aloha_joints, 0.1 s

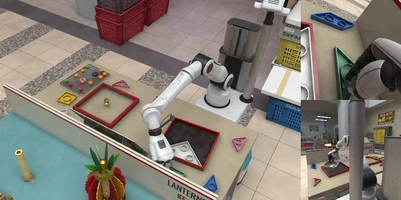R joints 8 42 66 18 74 -103, 773 30 26, 0 0 -100, 52 86 0, 0, tips 21 55 177, 23 78 179, 9 62 105, -14 57 94, -31 56 85. Torso joints 342. Base. Camera 1664 502 1348, -63 -41 -66, -56 83 2
[0.143, 0.725, 1.146, 0.319, 1.284, -1.798, 0.00, 0.021, 0.055, 0.177, 0.023, 0.078, 0.179, 0.009, 0.062, 0.105, -0.014, 0.057, 0.094, -0.031, 0.056, 0.085, 0.342, 0.000, 0.000, 0.000]

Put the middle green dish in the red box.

[0.143, 0.727, 1.149, 0.317, 1.281, -1.797, 0.00, 0.021, 0.060, 0.175, 0.024, 0.072, 0.177, 0.009, 0.062, 0.104, -0.014, 0.057, 0.093, -0.030, 0.056, 0.084, 0.342, 0.000, 0.000, 0.000]
